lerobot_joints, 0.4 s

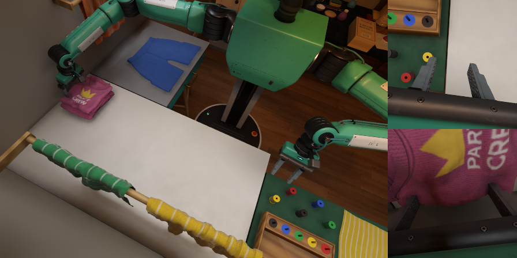R joints 92 83 -110 69 -93 71 -103, 480 -796 846, 1 -17 -98, 100 1 1, 110. L joints 100 58 -99 131 67 -76 71, 526 223 990, 47 -4 -88, -10 -99 -1, 50. Torso joints 597. Base. Camera 871 -35 1664, -48 -14 -87, -42 90 9
{"right_j1.pos": 92.4, "right_j2.pos": 83.2, "right_j3.pos": -109.7, "right_j4.pos": 68.8, "right_j5.pos": -93.3, "right_j6.pos": 70.9, "right_j7.pos": -103.2, "right_grip.pos": 100, "left_j1.pos": 100.4, "left_j2.pos": 58.1, "left_j3.pos": -98.8, "left_j4.pos": 131.4, "left_j5.pos": 67.1, "left_j6.pos": -76.4, "left_j7.pos": 70.8, "left_grip.pos": 46, "t1.pos": 597.4, "forward.pos": 0.0, "left.pos": 0.0, "turn_left.pos": 0.0}

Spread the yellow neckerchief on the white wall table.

{"right_j1.pos": 95.9, "right_j2.pos": 85.1, "right_j3.pos": -106.2, "right_j4.pos": 72.2, "right_j5.pos": -96.7, "right_j6.pos": 77.2, "right_j7.pos": -102.1, "right_grip.pos": 100, "left_j1.pos": 100.4, "left_j2.pos": 58.1, "left_j3.pos": -98.8, "left_j4.pos": 131.4, "left_j5.pos": 67.1, "left_j6.pos": -76.4, "left_j7.pos": 70.8, "left_grip.pos": 46, "t1.pos": 597.5, "forward.pos": 0.0, "left.pos": 0.0, "turn_left.pos": 0.0}
